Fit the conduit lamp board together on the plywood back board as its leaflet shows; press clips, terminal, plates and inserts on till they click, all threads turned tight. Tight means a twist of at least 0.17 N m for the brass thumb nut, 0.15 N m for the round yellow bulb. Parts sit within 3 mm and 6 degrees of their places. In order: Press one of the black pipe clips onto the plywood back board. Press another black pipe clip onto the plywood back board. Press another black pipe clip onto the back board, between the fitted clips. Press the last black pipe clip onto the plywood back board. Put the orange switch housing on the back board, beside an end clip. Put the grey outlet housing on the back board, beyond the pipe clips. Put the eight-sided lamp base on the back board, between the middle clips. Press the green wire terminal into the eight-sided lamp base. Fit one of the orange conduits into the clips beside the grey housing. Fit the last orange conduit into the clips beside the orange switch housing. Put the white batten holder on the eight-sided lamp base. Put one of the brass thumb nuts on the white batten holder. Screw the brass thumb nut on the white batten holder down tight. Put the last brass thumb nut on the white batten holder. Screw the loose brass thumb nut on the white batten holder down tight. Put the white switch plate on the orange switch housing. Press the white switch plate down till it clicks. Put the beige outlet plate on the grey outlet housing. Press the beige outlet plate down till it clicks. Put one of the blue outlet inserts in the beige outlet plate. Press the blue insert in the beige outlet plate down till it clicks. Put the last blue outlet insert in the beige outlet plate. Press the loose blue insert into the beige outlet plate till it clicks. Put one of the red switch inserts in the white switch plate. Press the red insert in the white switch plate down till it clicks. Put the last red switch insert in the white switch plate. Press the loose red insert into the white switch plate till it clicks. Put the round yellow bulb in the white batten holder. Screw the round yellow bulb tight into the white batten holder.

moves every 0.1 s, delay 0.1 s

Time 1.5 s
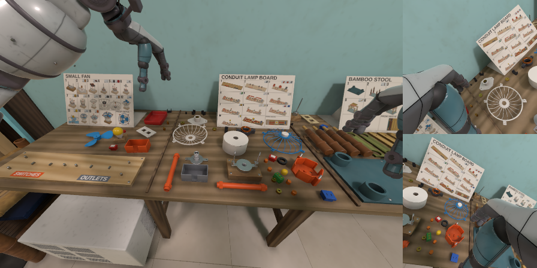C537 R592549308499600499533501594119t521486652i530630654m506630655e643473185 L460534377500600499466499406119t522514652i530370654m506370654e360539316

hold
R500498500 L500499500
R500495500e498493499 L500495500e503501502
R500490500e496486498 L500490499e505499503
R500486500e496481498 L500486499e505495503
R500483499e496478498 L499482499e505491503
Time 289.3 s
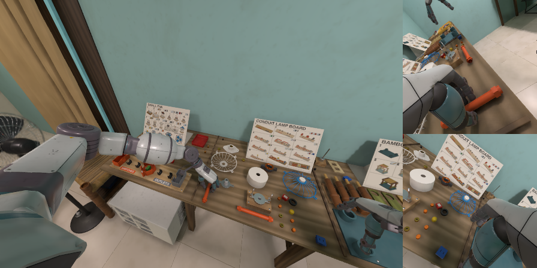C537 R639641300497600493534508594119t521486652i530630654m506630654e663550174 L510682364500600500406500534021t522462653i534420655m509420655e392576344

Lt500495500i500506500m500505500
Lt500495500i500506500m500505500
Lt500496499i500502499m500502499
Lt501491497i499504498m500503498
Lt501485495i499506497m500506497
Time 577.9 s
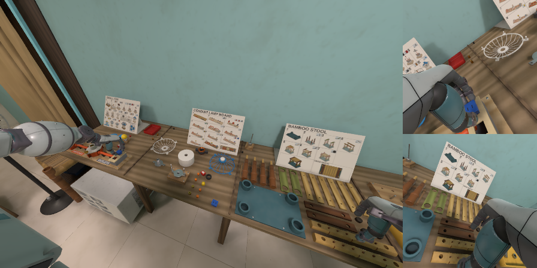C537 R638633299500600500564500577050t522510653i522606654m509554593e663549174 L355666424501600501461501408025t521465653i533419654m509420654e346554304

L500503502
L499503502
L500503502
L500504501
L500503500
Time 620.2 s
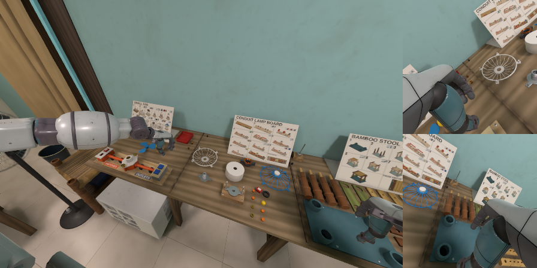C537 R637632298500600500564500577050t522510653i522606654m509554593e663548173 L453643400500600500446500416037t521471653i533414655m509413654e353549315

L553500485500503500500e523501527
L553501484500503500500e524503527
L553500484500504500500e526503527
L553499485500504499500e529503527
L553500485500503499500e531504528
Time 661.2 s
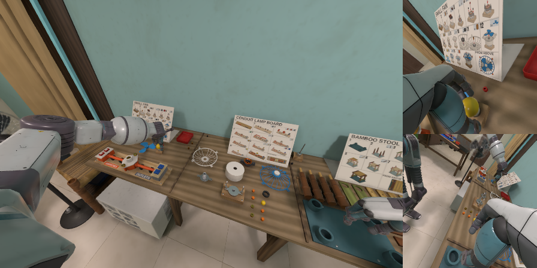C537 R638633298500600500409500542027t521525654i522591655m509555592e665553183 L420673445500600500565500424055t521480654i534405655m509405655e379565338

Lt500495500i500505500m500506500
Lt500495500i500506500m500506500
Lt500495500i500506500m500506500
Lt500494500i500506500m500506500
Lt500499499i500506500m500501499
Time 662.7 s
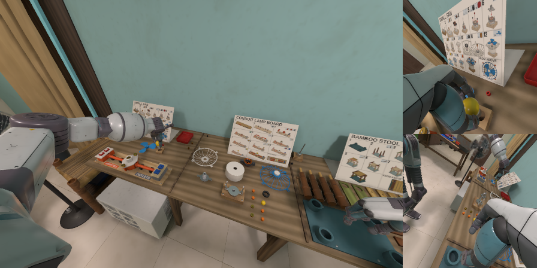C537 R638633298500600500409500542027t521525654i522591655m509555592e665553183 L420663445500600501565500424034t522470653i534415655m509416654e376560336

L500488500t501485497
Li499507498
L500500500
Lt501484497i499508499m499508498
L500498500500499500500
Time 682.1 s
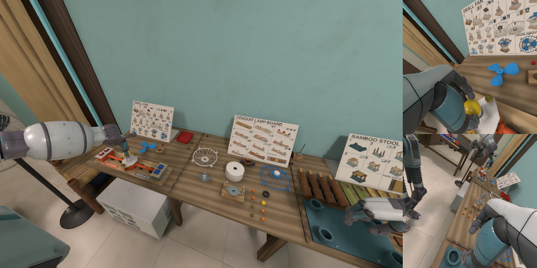C537 R638633298500600500409500542027t521525654i522591655m509555592e665553183 L379654408499600499540499408034t523470653i533415654m509415655e339550291

L499500499501530498500
L499500500501525499500
L499500500501524499500
L499500500500524499500
L499500500500522499500
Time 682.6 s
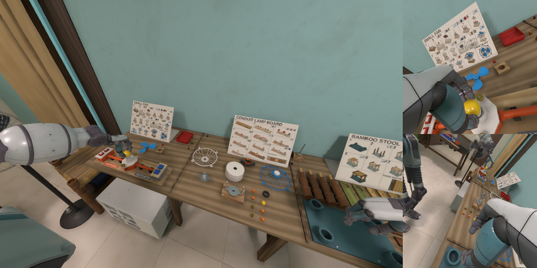C537 R638633298500600500409500542027t521525654i522591655m509555592e665553183 L379654408499600500487500401034t522469653i533415654m508415655e337549287

L499500500500521499500
L499500500500521500500
L499500500500521500500
L499500500500521500500
L499500500499523500500
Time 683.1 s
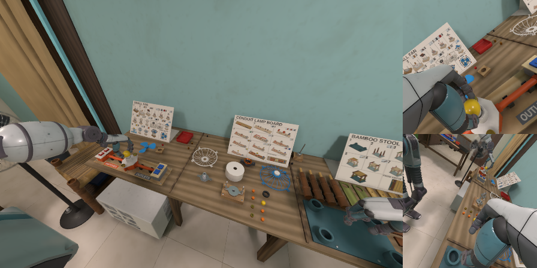C537 R638633298500600500409500542027t521525654i522591655m509555592e665553183 L379654408499600500449500414034t522469653i533415654m508415655e338550289

L499501501499525500500t499488497i500507498m501508497
L499501501499526499500
L500501500499529500500e511502521
L500501500499535500500
L500501500499542500500
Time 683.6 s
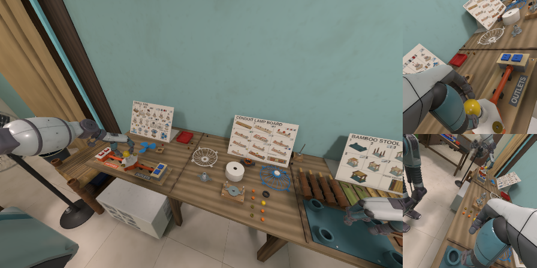C537 R638633298500600500409500542027t521525654i522591655m509555592e665553183 L379654408499600500414500449034t521469653i534415654m509415654e343552300

L501501500499530500500
hold
L500500499499502500500
hold
Lt500489498i499505499m499507498
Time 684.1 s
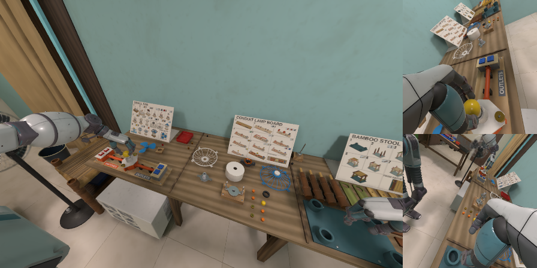C537 R638633298500600500409500542027t521525654i522591655m509555592e665553183 L379654408500600500402500482034t521470653i534416654m509415654e347554306

Lt500487497
Lt501489498
Lt501496499i500502500m500503499
Lt501500500i501500500m501500500
Lt500501500i500499500m501499500
hold
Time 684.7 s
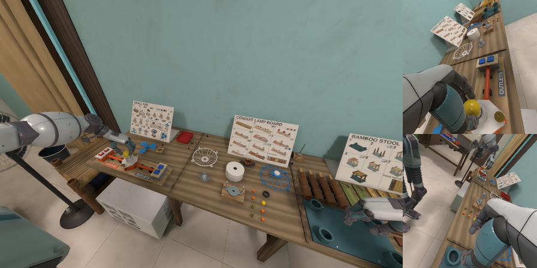C537 R638633298500600500409500542027t521525654i522591655m509555592e665553183 L379654408500600500402500482037t520472653i534414654m509413655e347554306

Lt500501500i500499500m500499500
Lt500502500i500497500m500498500
Lt501507500i500493500m500493500
Lm500492499
Lt501504500m500495499
Lm500499500
Li500499500
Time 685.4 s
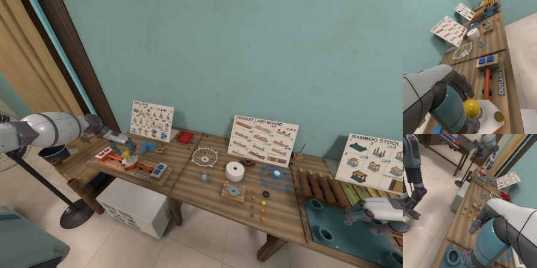C537 R638633298500600500409500542027t521525654i522591655m509555592e665553183 L379654408500600500402500482051t521478653i534407654m509406654e347554306

L500500500500499500500
L500500500500484500500
L500500500500466500500
L499499499501461499500
L500498499502467499500
L501499500501472500500
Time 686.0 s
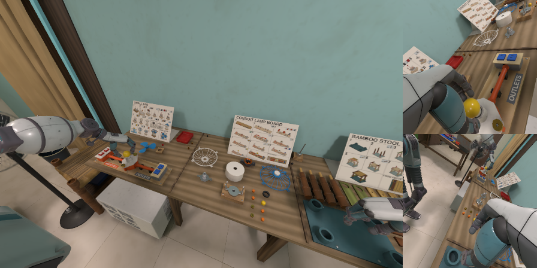C537 R638633298500600500409500542027t521525654i522591655m509555592e665553183 L379654408500600499420499440051t521478653i534407654m509406654e342552297

L502500501501474500500
L501500501501476499500
L501499500501478499500
L500499500501479500500
L501499500501479500500
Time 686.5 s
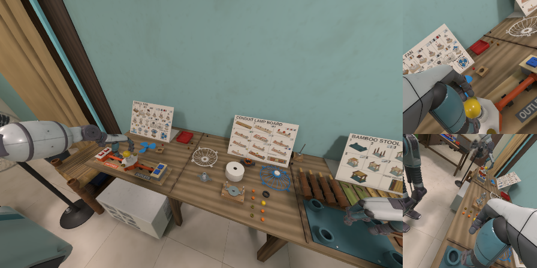C537 R638633298500600500409500542027t521525654i522591655m509555592e665553183 L379654408500600499455499411051t521478653i534407654m509406654e338550288

L501500500501479500500
L501500500500479500500
L501500500500478500500
L501500500500477500500
L500500500500476501500
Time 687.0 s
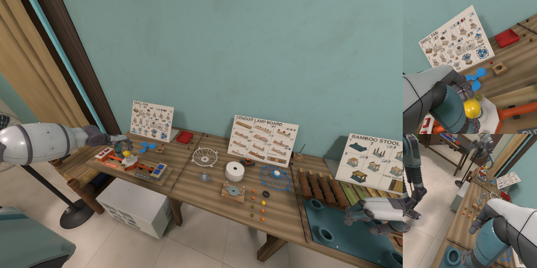C537 R638633298500600500409500542027t521525654i522591655m509555592e665553183 L379654408501600499500499400051t521478653i534407654m509406654e337549287

L500500501500474501500
L501501501500468500500
L501501500500462500500
L501501501500456501500
L500501501499451501500e520507538
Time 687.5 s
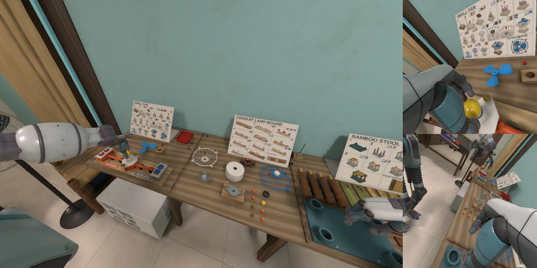C537 R638633298500600500409500542027t521525654i522591655m509555592e665553183 L379654409502600501561500421051t521478653i534407654m509406654e341551295

L501501500499460501500
L501499501499481502500
L500501499498495502500
L500501498
hold
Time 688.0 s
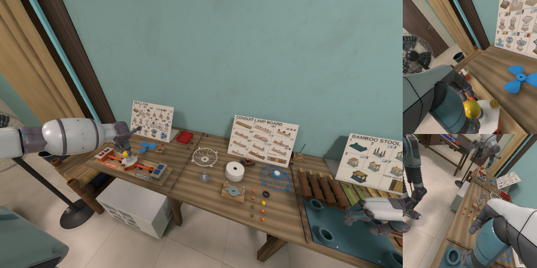C537 R638633298500600500409500542027t521525654i522591655m509555592e665553183 L379654409500600501585500447051t521478653i534407654m509406654e346553304

L500501500499489500500t500497500i500503500m500504500
L500501501499468499500t500495500i500504500m500505500
L501501501499465500500m500505500
L502500501499481501500t500496500i500504500m500505500
Li500504500m500505500
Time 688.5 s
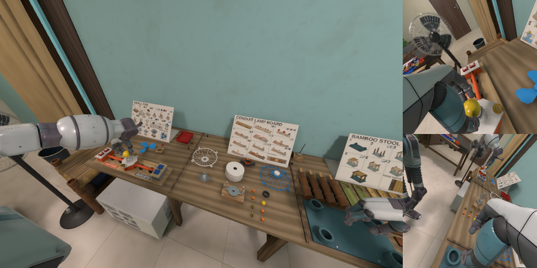C537 R638633297500600500409500542027t521525654i522591655m509555592e665553182 L379654408500600500598500482042t521474653i534410654m509411654e350555310

Lt500497501m499500500
Lt500497500i500504500
Lt500496500i500504500
L500501501t500501500
Lt500497499i499500500m500502499
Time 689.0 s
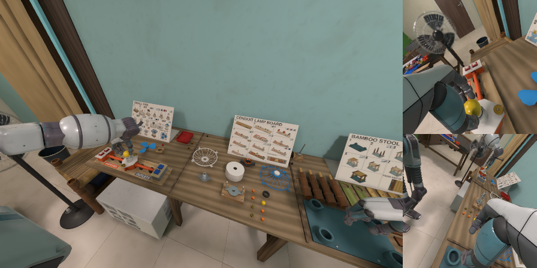C537 R638633298500600500409500542027t521525654i522591655m509555592e665553183 L379654409500600500599500483037t521471653i534415654m508412655e352555312

L500501500500512500500t501491498i499502499m500505498
L500500500500533500500t501485497i499505499m500507498
L499500499500547500500i499506499
L499500498501552499500
L499500498501551499500i499506499
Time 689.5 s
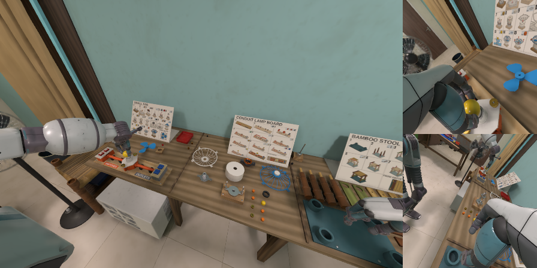C537 R638633298500600500409500542027t521525654i522591655m509555592e665553183 L379654409499600499578500437034t522469653i533415654m509414654e346553304

L499500499501547499500
L499500499501542499500
L499500499501535499500
L499500499501528499500
L499500499500524499500
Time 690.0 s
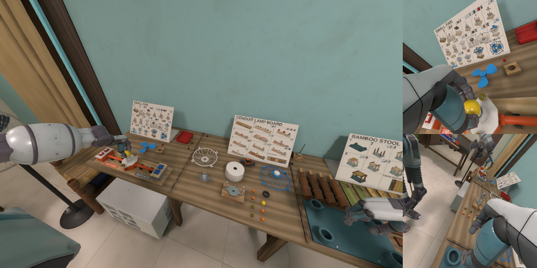C537 R638633298500600500409500542027t521525654i522591655m509555592e665553183 L379654408499600500506500400034t522468653i533415655m509413654e337549288

L499500500500523499500
L499500500500523499500
L498500500500522499500
L498500500500521499500
L499500500500520500500
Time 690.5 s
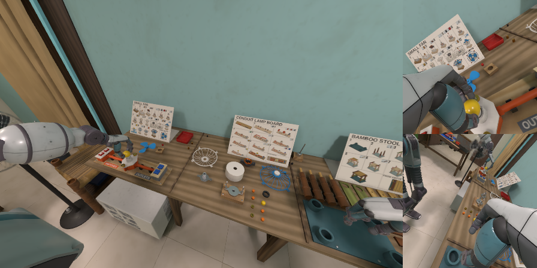C537 R638633298500600500409500542027t521525654i522591655m509555592e665553183 L379654408500600500464500407034t522468653i533415655m509413654e337549287

L499500500500520500500
L499500500500522500500
L499501500499524500500
L499501500499525500500t499488497i500507498
L499501500499526500500e509503519
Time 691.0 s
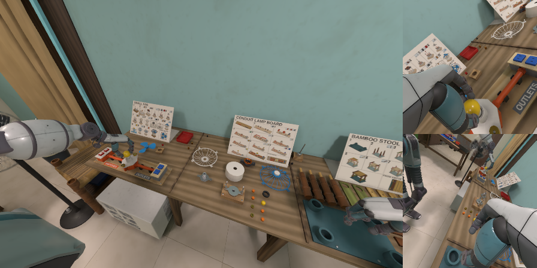C537 R638633298500600500409500542027t521525654i522591655m509555592e665553183 L379654408500600500428500430034t522468653i533415655m509413654e339551292

L500501500499531500500
L500501500499539500500
L500501500499539500500
L500501500499524500500
hold
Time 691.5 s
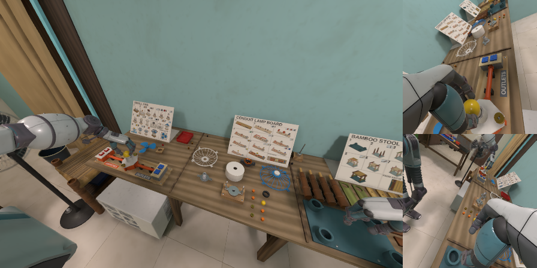C537 R638633298500600500409500542027t521525654i522591655m509555592e665553183 L379654408500600501402501479033t521468653i534415654m509413654e346554304

hold
hold
Lt501492498i499504499m500505499
Lt500498500i500501500m500501500
Lt501500500i500499500m500499500
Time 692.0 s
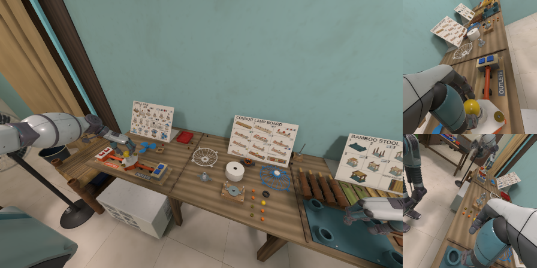C537 R638633298500600500409500542027t521525654i522591655m509555592e665553183 L379654408500600500402500482034t521469653i534415654m509413654e347555306

L500500500t500501500
Li500499500m500499500
Lt500501500i500499500m500499500
Lt500503500i500496500m500496500
Lt501507500i500493500m500493500
hold
Lm500498500
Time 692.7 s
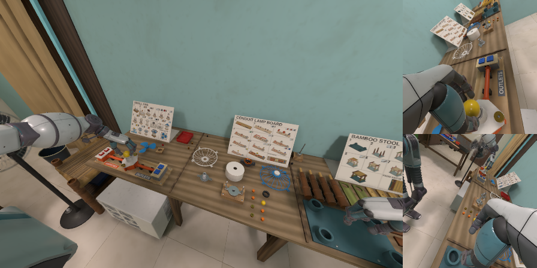C537 R638633298500600500409500542027t521525654i522591655m509555592e665553183 L379654408500600500402500482047t521475653i534409654m509407654e347555306

hold
Li500499500
L500500500500496500500
L500500500500479500500
L500500500500463500500
L499499499501462500500
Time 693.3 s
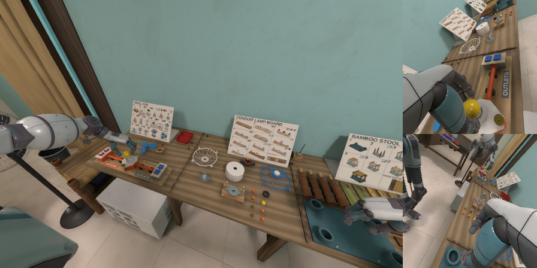C537 R638633298500600500409500542027t521525654i522591655m509555592e665553183 L379655408500600499408499461051t521478653i534406654m509406654e345554303

L500498499501469499500
L501499500501473499500
L501500501501474500500
L501500501501476500500
L502499500501479499500
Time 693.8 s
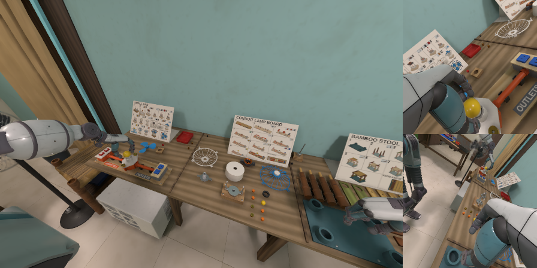C537 R638633298500600500409500542027t521525654i522591655m509555592e665553183 L379655408500600499447499415051t521478653i534406654m509406654e338550290

L501499499501480500500
L501500499501480500500
L501500500501480500500
L500500500500479500500
L501500501500477500500
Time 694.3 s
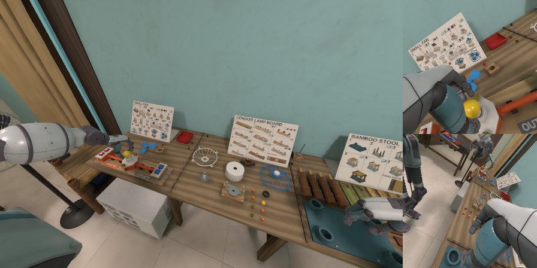C537 R638633298500600500409500542027t521525654i522591655m509555592e665553183 L379655408501600499484499401051t521478653i534406654m509406654e337549287

L501500500500476500500
L500500500500476501500
L500500501500474501500
L501501501500467501500
L501501501500461500500
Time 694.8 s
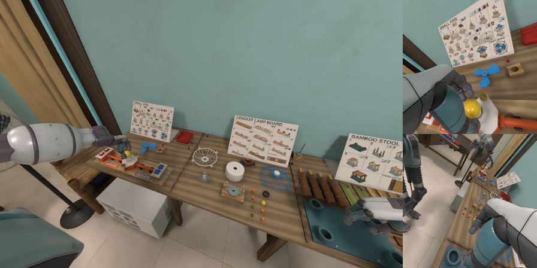C537 R638633298500600500409500542027t521525654i522591655m509555592e665553183 L379654409501600500528499404051t521478653i534406654m509406654e338550289

L501501501500455500500e515504531
L501501501499451501500
L500498501499456502500
L502497501499481502500
hold
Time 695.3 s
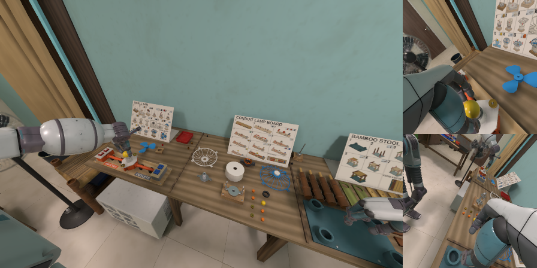C537 R638633298500600500409500542027t521525654i522591655m509555592e665553182 L379654408501600501585500447051t521478653i534406654m509406654e345552303

L499500499499500501500
hold
L500501500500485500500t500496500i500504500m500504500
L501501501500464500500
L502501502499467500500t500496500i500504500m500504500
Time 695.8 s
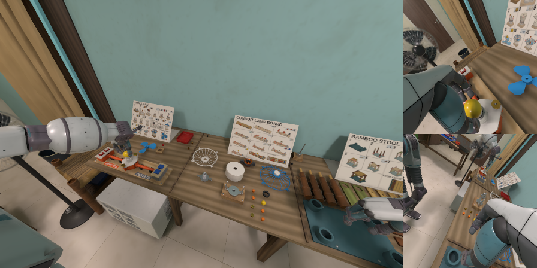C537 R638633298500600500409500542027t521525654i522591655m509555592e665553183 L379654409501600501596500471045t521475653i534409654m509409654e350553310

L502500501499485501500t500496500i500504500m500504500
L500500499i500504500m500504500
Lt500497500i500504500m500504500
Lt500497500i500504500m500499500
Lt500497500i500499500
